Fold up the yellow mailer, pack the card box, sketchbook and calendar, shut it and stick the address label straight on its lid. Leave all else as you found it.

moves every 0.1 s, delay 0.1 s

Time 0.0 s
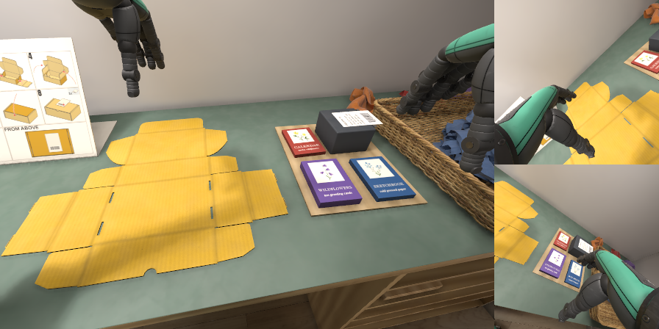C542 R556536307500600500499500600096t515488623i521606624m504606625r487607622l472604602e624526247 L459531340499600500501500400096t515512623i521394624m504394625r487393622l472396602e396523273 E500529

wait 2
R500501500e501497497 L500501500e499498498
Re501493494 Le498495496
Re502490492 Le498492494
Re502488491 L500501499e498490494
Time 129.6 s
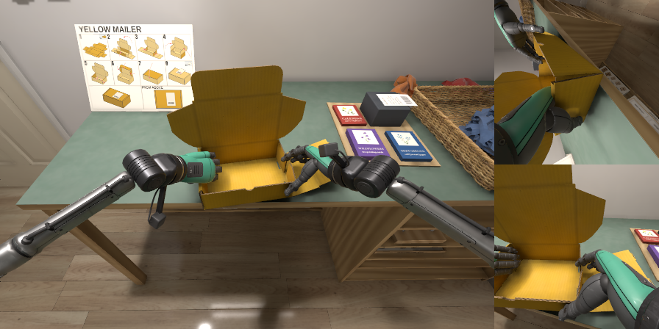C547 R526611345438578509506493600096t515489623i521594627m505606625r487606622l472602603e609577251 L466617352476570568403482484013t514457624i521428625m504429624r487431621l473429609e396580257 E500541

Ri486503498
hold
Rm514495500
Ri486504497m514495501
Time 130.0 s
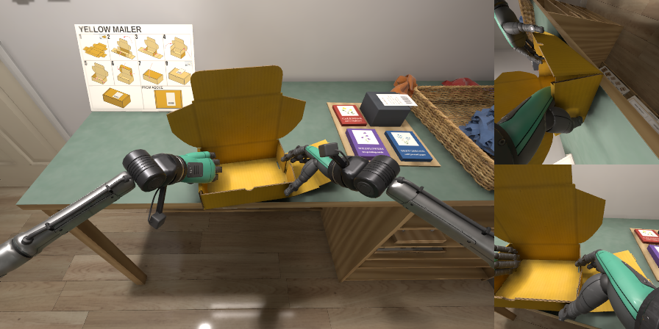C547 R526611345438578509506493600096t515489623i521594627m505606625r487606622l472602603e609577251 L466617352476570568403482484014t513457624i521429625m504429624r487431621l473429609e396580257 E500541

hold
Ri486506496m513495501
hold
Ri486507496
Rm512494501
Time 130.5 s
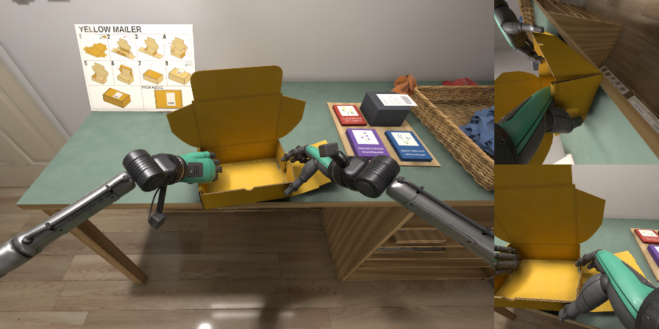C547 R526611345438578509506493600096t515489623i521594627m505606625r487606622l472602603e609577251 L466617352476570568403482484014t513457624i521429625m504429624r487431621l473429609e396580257 E500541

hold
hold
Rm511493501
hold
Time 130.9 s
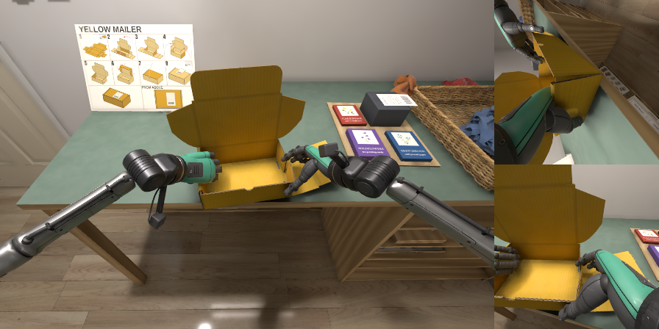C547 R526611345438578509506493600096t515489623i520595627m505607625r487606622l472602603e609577251 L466617352476570568403482484014t513458624i521429625m504429624r487431621l473429609e396580257 E500541

Rm511492501
hold
Rm510492501
hold
hold
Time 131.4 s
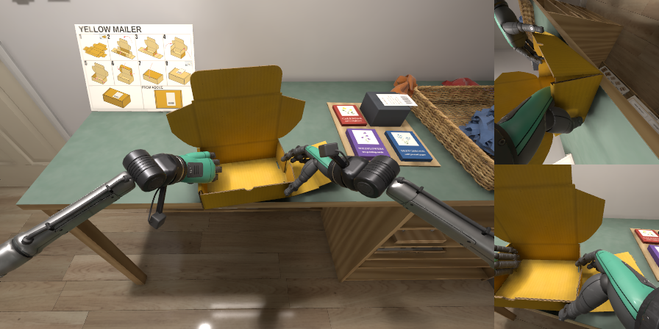C547 R526611345438578509506493600096t515489623i520594627m505607625r487606622l472602603e609577251 L466617352476570568403482484014t513458624i521429625m504429624r487431621l473429609e396580257 E500541

Rm509491501
Ri487506497
hold
hold
hold
Rm508491501
hold
Rm508490501
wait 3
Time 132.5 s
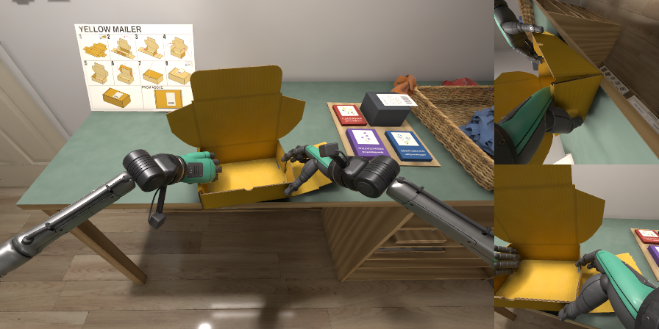C547 R526611345438578509506492600096t515489623i520594627m505606625r487606622l472602603e610577251 L466617352476570568403482484014t513458624i521429625m504429624r487431621l473429609e396580257 E500541

Ri488508496m507490501
hold
hold
Ri489508497m507490502
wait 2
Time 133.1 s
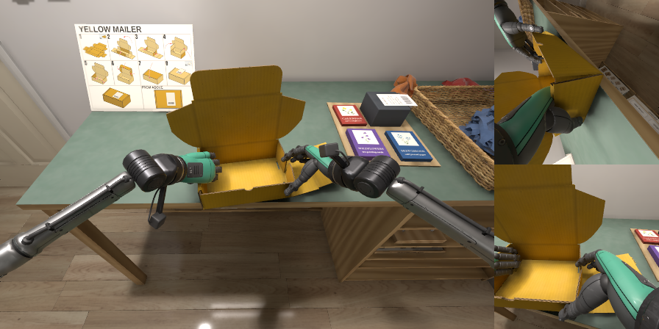C547 R526611345438578509506492600095t515489623i520593626m505606625r487606622l472602603e610577251 L466617352476570568403482484014t513458624i521429625m504429624r487431621l473429609e396580257 E500541

Ri489507497
hold
Ri490507497
Rm506490502
hold
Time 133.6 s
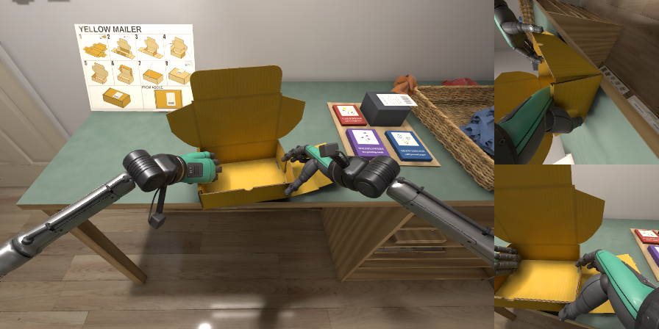C547 R526611345438578510506492600095t515489623i520593627m505606625r487606622l472602603e610577251 L466617352476570568403482484014t513458625i521429625m504429624r487431621l473429609e396580257 E500541

hold
hold
Ri491507498
hold
hold
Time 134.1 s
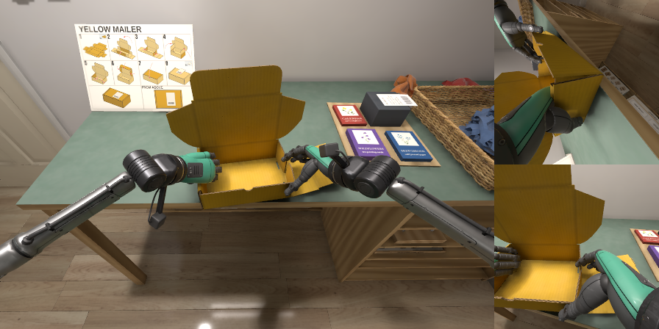C547 R526611345438578510506492600095t515489623i520593627m505605626r487606622l472602603e610577251 L466617352476570568403482484014t513458625i521429625m504429624r487431621l473429609e396580257 E500541

Rt500500499
Rm505490501 L494521501t503488496i500502500m500501500r500501500l500501500
Ri492508497 L494518501504501501500t504478491i500508499m500504500r500502500
Rt500500501 L495516501503501500500t506467483i500513497m500507498r500504499l500502500
Ri492510497
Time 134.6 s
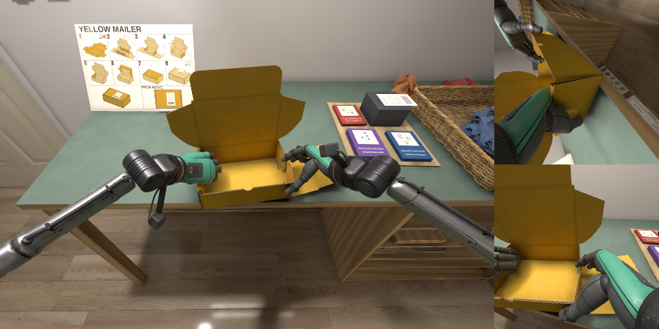C547 R526611345438578510506492600094t515489622i520592627m505605626r487606622l472602603e610577251 L466617352476570567403482484012t513457624i521430625m504430624r487432621l473429609e396580257 E500541

Rt500501501 L496515501t506468484i500513497r500503499
Rt500501501m505491501 Lm500504499l500501500
R499501503500500500500 L500502503500500500500
Rt500502501i492510497 Lr500499501
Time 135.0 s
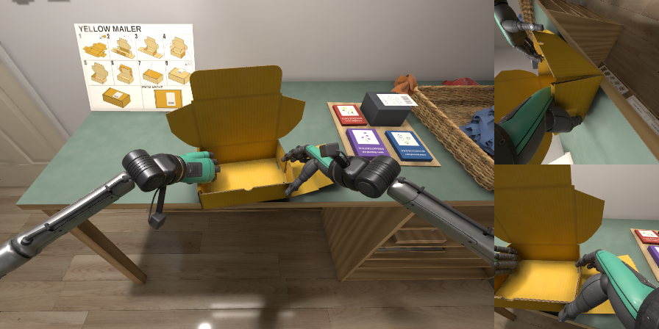C547 R526611345438578510506492600096t515488623i520593627m505605625r487606622l472602603e610577251 L466617352475570567403482483009t513455624i521431625m504433624r487435620l473430609e396580257 E500541

Ri493511496m505491501 L501502502m500505499r500501500l500502500
Ri494510496 Lt505470485r500502500
Ri494511496 L500503499
R500502500i495510497 Lm500504498r500501500l500499500
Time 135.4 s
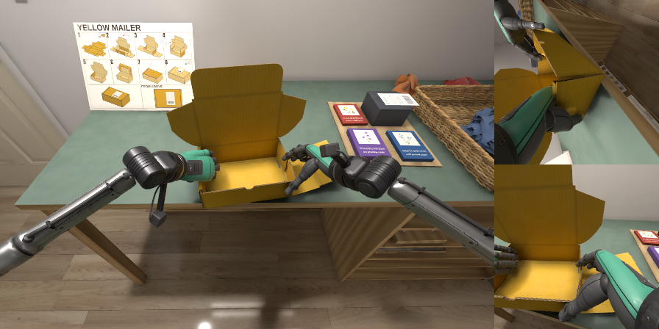C548 R526611344438578510506491599096t515489623i519594626m504606625r487606622l472602603e610577249 L466616351474571565404481481005t514453624i522432625m504434624r487435621l473432609e397580257 E500541

R500504500498500500500 L500509498503504499500i499512496r500499500l500499500
R501506500496500500500t501501500m506489501 L499516496505506499500
R501507500t501500500i496508498 L499515495503505499500i499511497l500501500
Rt500499500m505488502 L499511494500504499500r500501500
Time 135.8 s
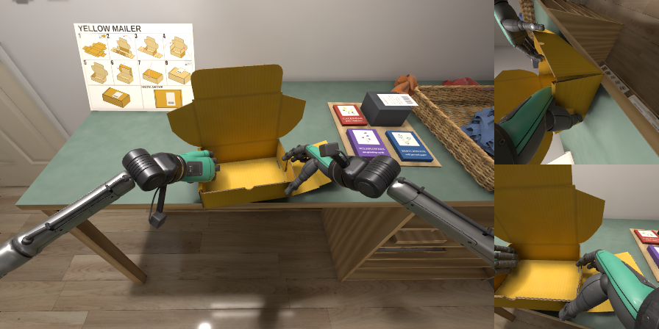C547 R526611345438578509506493600096t515490624i520595626m505607625r487606622l472602603e610577250 L466617352475570567403483482005t514454624i521434624m504435623r487435621l473432609e396580256 E500541

Ri495507498m504487502 L499506495499504498500r500502500
L500501495499503497500l500499500
Rm503488502 L501499496499503495500r500499500
L501498498499503494500i499512496r500498500
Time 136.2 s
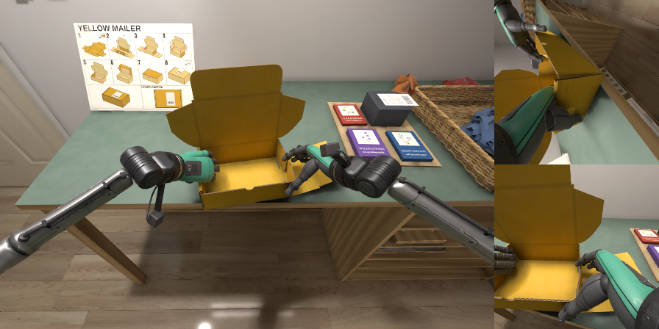C547 R527611345438578510506493600096t515488623i521594627m506606625r487606622l472602603e610577250 L466616350476573564403483483004t514453624i521433625m504434623r487436621l473433609e396579256 E500541

Rm502488501 L500498500498502493500r500499500l500501500
Ri494507498 L500497501497502493500r500502500
Rm502487501 L500497501497502493500
L500497501497502493500
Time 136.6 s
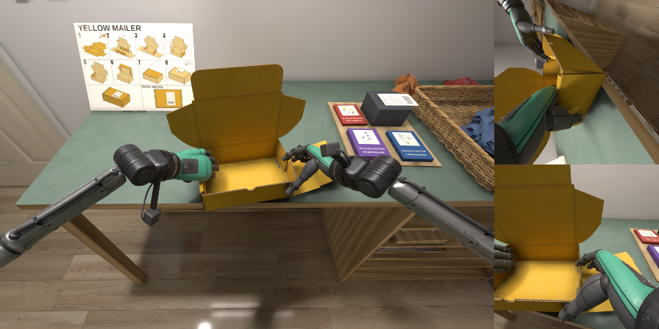C547 R527611345438578510506492600096t515488623i521594627m506606625r487606622l472602603e610577250 L466616350483577561402490484004t514452624i520433625m504434623r487435621l473432609e395578256 E500541

Rm501487501 L500497501497501493500r501500500l500499500
L500496501497501493500
L500497501496501493500t504471485m500505499r500502499
Rm502488502 L500498502496501494500r500505499
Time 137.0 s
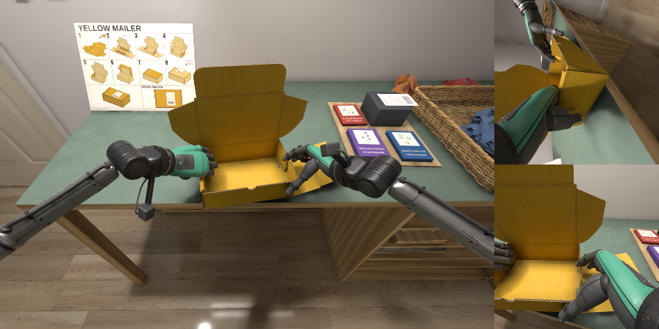C547 R527611345438578510506492600096t515488623i520594626m504605625r487606622l472602603e610577250 L466614350490581557401499485004t513452624i520433624m504433624r488433622l473432609e393577256 E500541

Rt501501501i496506499 L501499502497500496500m500506498l500501500
L501499501
Ri497505499
Rt501503501i497505498 L501501501500500499500
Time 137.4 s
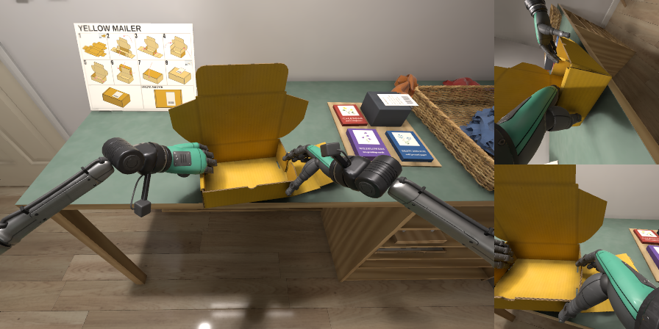C547 R527611345438578510506492600096t515487623i520595627m504605625r487606622l472602603e610577250 L466614350495584554401503486004t513452624i520433624m504433624r487433622l473431609e393576256 E500541

hold
Ri497507497
Ri497508498 Lt505473486i501510497
L501502500503500503500t505478490i501508498m500504499
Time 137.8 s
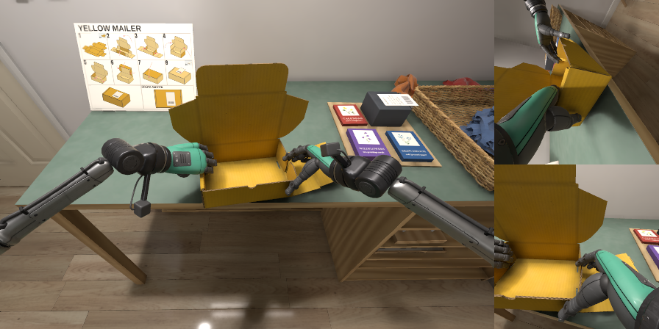C547 R527611345438578510506493600096t516489623i520595626m504605625r487606622l472602603e610577250 L466614350495584555401504486004t513452624i520433624m504433624r487433622l473431609e393576256 E500541

Ri497507498 L502504499507501508500t504481492i500506498r500504499l499501500
R499506500497499501500 L502505498510501511500t503484493i500505499m500503499
Rt499499500 L502504499511501512500t502485494i500505499r500502499
L503504499512501512500t500487494i500505499m500502499l500499500
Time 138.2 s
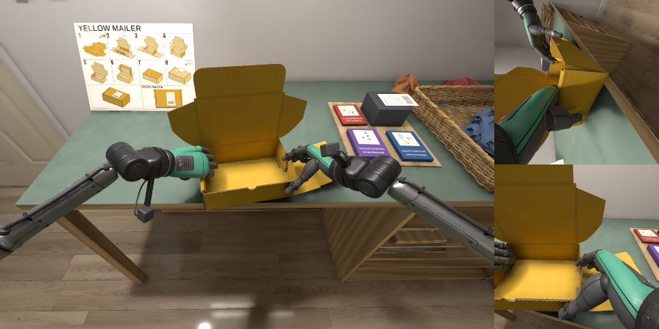C547 R527611345438578509506493600094t516490624i521595626m504605626r487606622l472602603e610577250 L466615350488578561401495487005t516452624i521432625m504433624r487434622l472432609e393577255 E500541

Rt500499500i496506499m503489501 L503505499512502512500t497488495
L502506498509501508500t494489495i499505499
Ri496505499 L501508499505501504500i499504499m500499501
Ri495504499 L500510499t493488495r500499500
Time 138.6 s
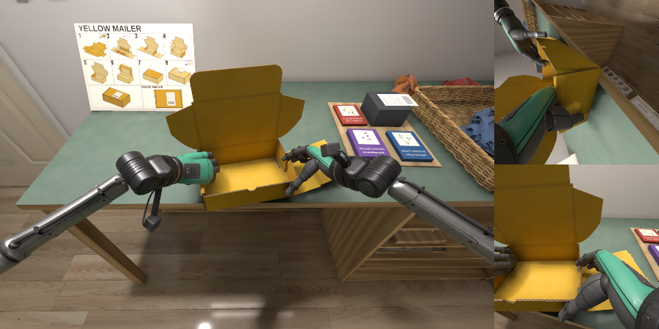C547 R527611345438578509506493600096t515489623i521595626m504605625r487606622l472602603e610577250 L466615350479568570402483487005t519453624i522432625m504434623r487435621l472431609e394579254 E500541

L499512499i500503499
L499513500i500502499
Ri495505498m503490501 L499515500t499486494
hold
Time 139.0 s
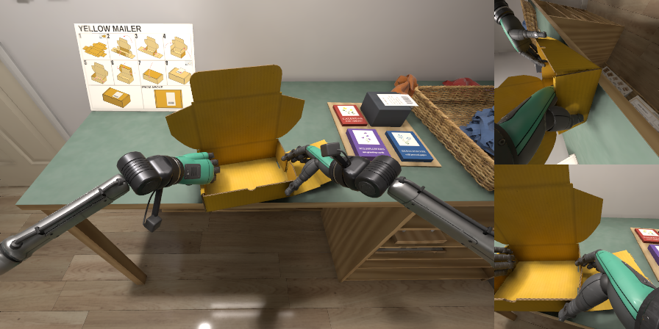C547 R527612345437578509506493600096t515489623i521596627m504605625r487606622l472602603e610577250 L466615350479568570402483486006t517454625i521433625m504433624r487434621l472431609e395579255 E500541

Ri495506498
hold
Ri494505498
hold
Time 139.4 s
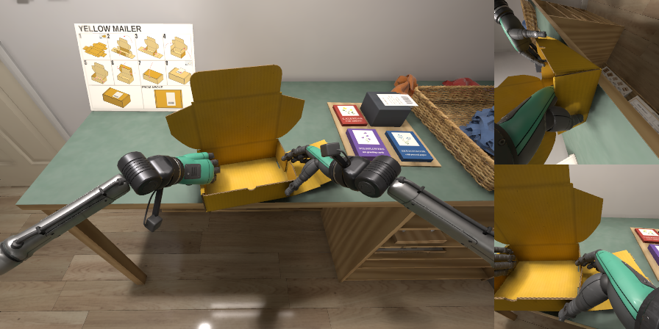C547 R527612345437578509506493600096t515489623i521596626m504605625r487606622l472602603e610577251 L466615350478568570402483486006t517454624i521432624m504433624r487434621l472431609e395579255 E500541

L499512500503500503500
L499509499500498503500
L500506500498497502500
Ri494504499 L501502500497496502500t501487495
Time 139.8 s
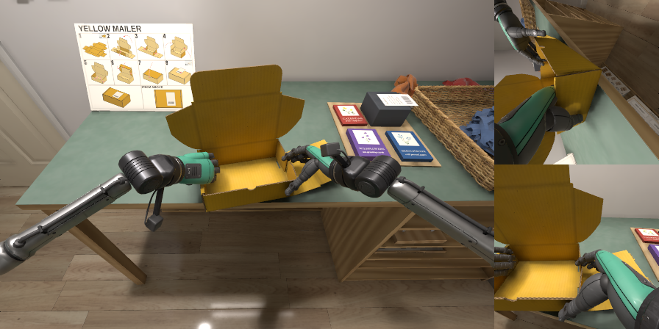C547 R527611345438578509506493600096t515489623i521595626m504605625r487606622l472602603e610577250 L466616350476570567403482484006t515453624i521431624m504433624r487434621l472431609e395579256 E500541

R499505497497501500500 L500500500498498502500
R498504491497503500500i493504499 L500500499500503501500t502488496
R497504486498505500500i493502499 L499500499501506500500t502489496i500505499
R497503484498506500500m503488501 L498500499501506500500
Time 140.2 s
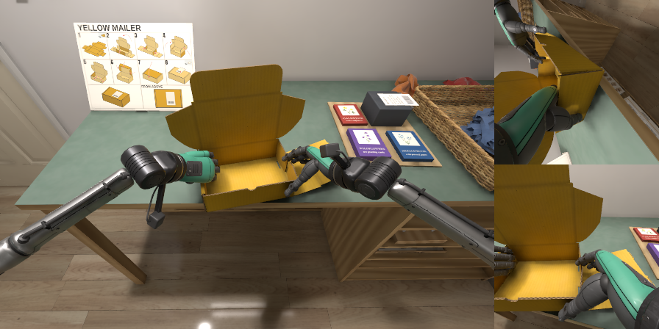C548 R527611343438578510508494599096t515489623i521597626m504606625r487606622l472602603e610578248 L466615349474572564403480484006t515451624i521430625m504432625r487434621l472431609e396579256 E500541

R496503484498506500500 L498501500500506501500i500507499m500503499l500501500
R496504485498506500500 L498501500500506501500t501493498i500506500
R496504485498506500500 L498501500500506500500
R496504485498506500500i495502499 L498501500500506500500t501492497i500506499
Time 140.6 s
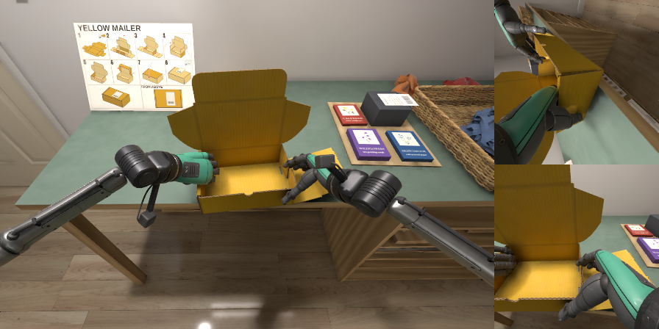C547 R526611338439578516516493598096t515489623i520596626m503606625r487606622l472602603e609581243 L466615349480572566402480492006t516451624i521430625m504432625r487434621l472432609e394577256 E500541

R497503489498505501500m505488501 L498501500500504500500t501489496i500507498l500501500
R498503494i495502499 Lt501488495
Lt501488495i500508498
Ri495502499m505489502 Ll500501500
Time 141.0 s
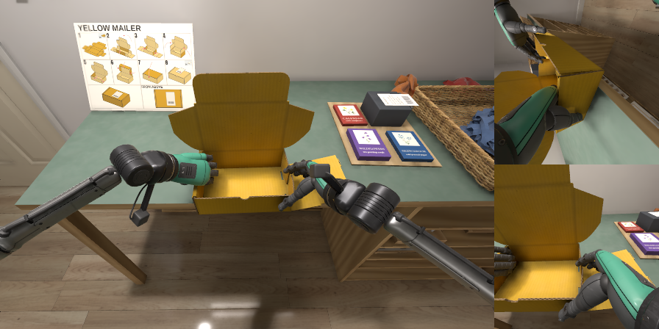C547 R524611333440578520524493597096t515489623i520595626m503605625r487606622l472602603e608583239 L465615348485572568402480499005t516451624i521430625m504432624r487434621l472433609e393576256 E500541

hold
L500501500499500501500t501494498i500504499m500502500
L501501498499500502500t500500501i499500500m500501500l500499500
L502501497499500502500t500501500i500499500m500499500r500499500l500498500
L502501497498499502500t500501500i500498500m500498500r500498500l500497500
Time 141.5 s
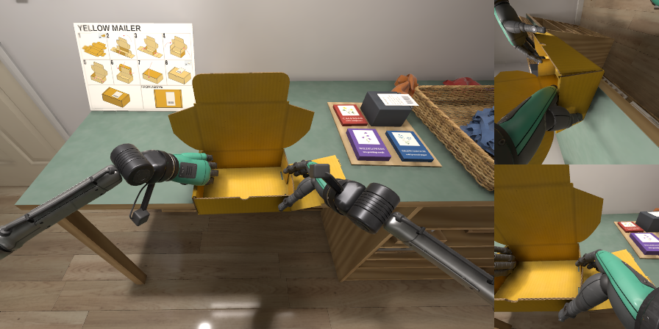C547 R524611333441578520524494597096t515489623i520595626m503605625r487606622l472602603e608583239 L465615348484572567402480499006t516452624i521430625m504432625r487434621l473433609e393576256 E500541

Ri495502499 L503500497t500502499i501497500m500497500r500497500l500497500
Rm505489501 L503499497498499501500i500497500m500496500r500496500l500497500
L503497497495499500500t501511498i500492500m500491500r500491500l500492500
L502493498490498498500t500524497i500487500m500486500r500488501l500487500
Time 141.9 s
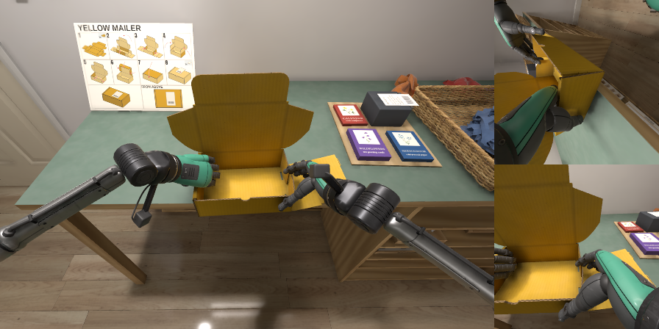C547 R524611333441578520524493597095t515489623i520594626m504605625r487606622l472602603e608583239 L466616346481574565403477498013t515456624i521427625m504429625r487431621l473430609e393576257 E500541

Rm505490501 L501491499486498496500t500535496i500483500m500483500r500483501l500484500
Ri495502499 L501490500484498496500t499528500i500484500m500483500r500484501l500485499
Ri495502500 L501490499483497496500t500515501m500490500r500489500l500492499
L501491499484497496500t500503502i500497500m500497500r500497499l500499500
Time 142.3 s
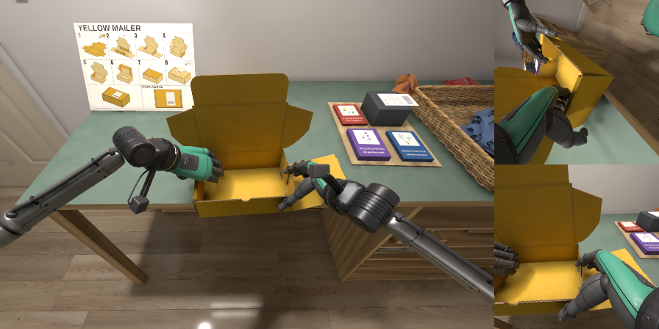C547 R524611333441578520524494597095t515489623i521594626m504604625r487606622l472602603e608583239 L467613345484585550402481499063t515487622i521409625m504411625r487413622l473412609e395575262 E500541

Rm505491501 L500491499484497495500t500500501i500502500m500502500r500502499l500503501
L501491499484498495500i500504500m500504500r500504500
R500503500i495503498m505491501 L501490500484498496500i500504500m500505500r500504500l499501500
Ri495504498 L501490500484497496500i500504500m500505500r500504500
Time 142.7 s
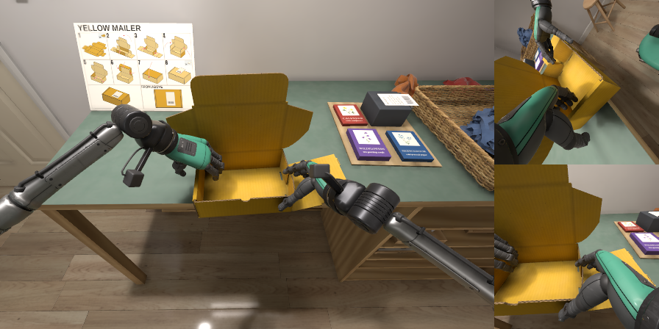C547 R524611333440578520524494597095t515489623i521594627m504604625r487606622l472602603e608583239 L468609343489595528401488500068t515491624i521407625m504409625r487411621l473411609e399573268 E500541

Ri495503499m505492501 L501486499485497496500i500504500m500505500
Ri495504499 L501480499486498496500i500504500m500504500l500501500
Ri495504499 L501473500490499497500i500504500l501502500
Ri495505499 L501468500i500503500
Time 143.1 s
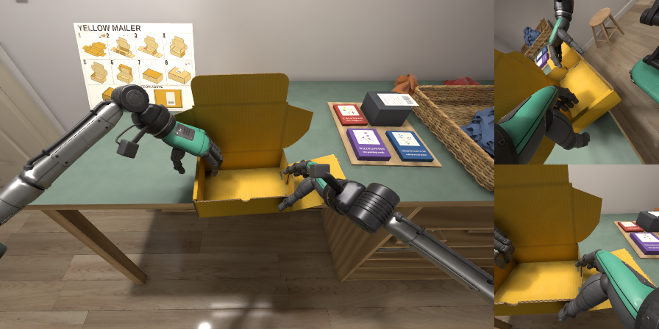C547 R524611333441578520524494597095t515489623i521593627m504604625r487606622l472602603e608583239 L468603342494600505400494498063t515491624i521412625m504415625r487415621l472412609e403571274 E500541

Rm505493501 L510473500499500499500i500502500
Ri495506498 L524485501500500498500
Ri495509497 L534497501500500497500
R500503500i495510496 L536504501500500497500
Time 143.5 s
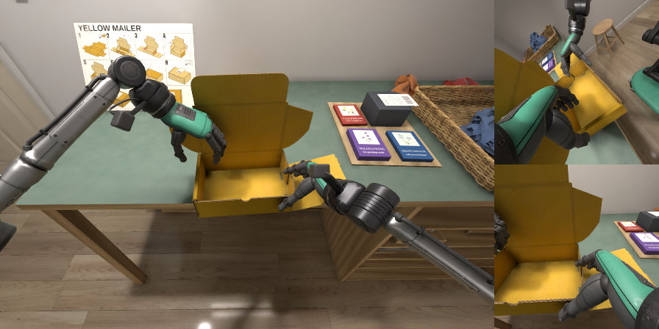C547 R524611333441578520524494597095t515489623i521594627m504605625r487606622l472602603e608583239 L472592342497600501400497498061t515491624i521415625m504416625r487415621l473413609e406569278 E500541

L528513501500500497500
Ri495512495m504493501 L514526501
Ri495514495 L504536500
Ri495516494 L500538500
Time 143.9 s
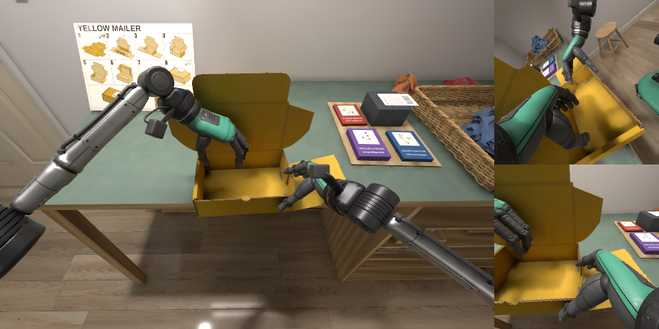C547 R524612333441578520524494597096t515489623i521595627m505605625r487606622l472602603e608583239 L485598342500600501400500498061t515491624i521415625m504416625r487415621l473413609e412572280 E500541

Ri495517493 L500538501
Ri495516493m504490502 L500538501
Ri495516493 L500531500
Ri496517492m503488502 L500519500
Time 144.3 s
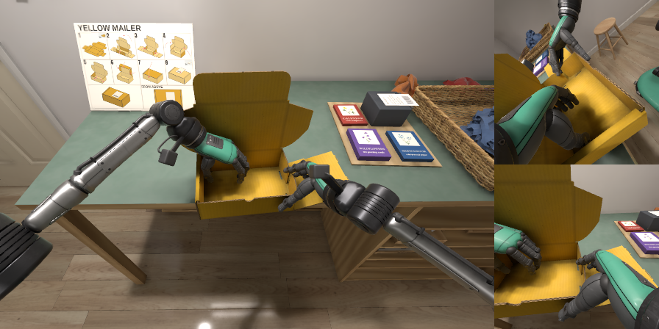C547 R524612333441578520524494597096t515489623i520600626m505609625r487606622l472602603e608583239 L485612342501600501400501498061t515491624i521415625m504416625r487415621l473413609e414577276 E500541

Rm503486502 L500511500
Ri495518492 L500508500
Rm503484503 L500508500
Ri495518492m503482503 Lt499499501
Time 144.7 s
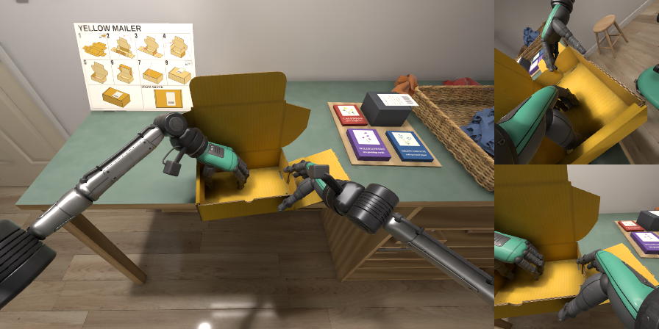C547 R524612333440578520524494597096t515489623i521602625m505611624r487606622l472602603e608583240 L485619343501600502400501498061t515491624i521415625m504416625r487415621l473413609e414579276 E500541

Rm503481503 L499509500m500499501
Ri495517491m502479503 Li500500501
Rm502478503 L499509500
R500499502t500493497i495524487m502484501r500506497l500504497
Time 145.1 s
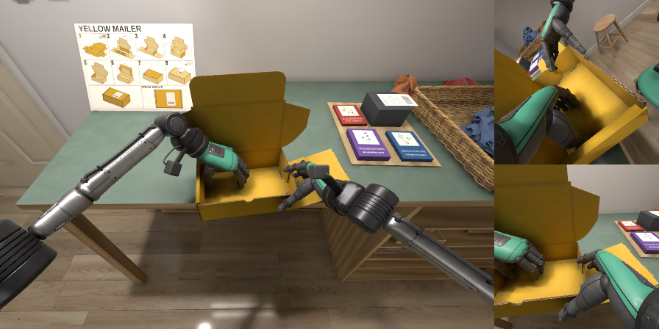C547 R524612333440578520524494597096t515489623i521603625m505612624r487606622l472602603e608583240 L485619343500600502400500498061t515492625i521416625m504416625r487415621l473413609e414579276 E500541

R500496502t499487494i494530482m503490498r501508495l501508495 Lt499498500
R501493502t499489494i494531480m503491497r501508495
R500491502t500494496i495528480m504489498r500507496 Li500499500
R500489502500500500500i495524481l499504497e504494505 Lt499497500
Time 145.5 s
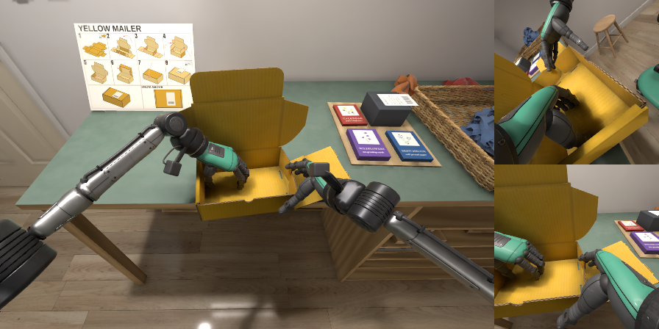C547 R524611333440578519524495597096t515478619i520613621m502618619r488613618l473608600e608583240 L485619343501600502400501498061t515492625i521416626m504416625r487415621l473413609e414579276 E500541

R500487501i496520483m506484502l499504497
R505484502501496500500t501500500i495516486 Li500499500m500499500
R513479503500488500500t500500499i497506492m507489502l499504497
R517479504500483499500i501489507m500507500 Lt499498500
